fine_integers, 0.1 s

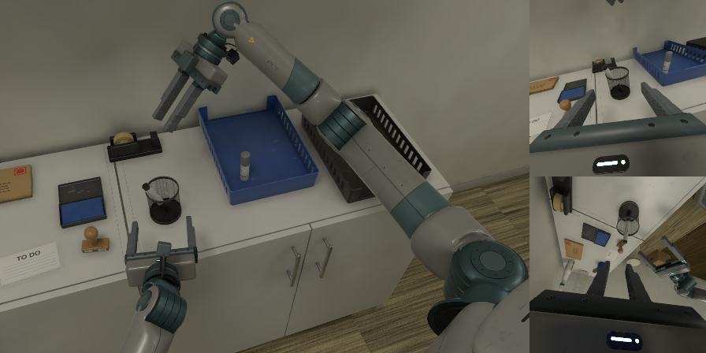R 762 -355 284, 30 60 -74, -89 45 0, 36. L 688 -205 119, 54 -77 -34, -82 -58 0, 106. Camera 284 247 959, 24 -62 -75, -90 -43 7
76248,-35455,28368,-12983,21037,4975,3599,68794,-20516,11904,19676,-10160,13802,10635

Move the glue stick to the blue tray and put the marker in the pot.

done
